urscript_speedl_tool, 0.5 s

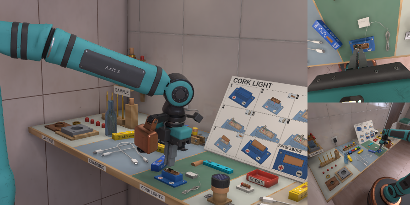R 52 430 1127, -7 99 9, 66 12 -74, 5. Camera 491, 0 22 98, 100 -1 0

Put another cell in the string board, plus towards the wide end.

speedl(in_tool([0.000, 0.000, 0.013, 0.00, 0.00, 0.00]), a=5)
rq_move(240)
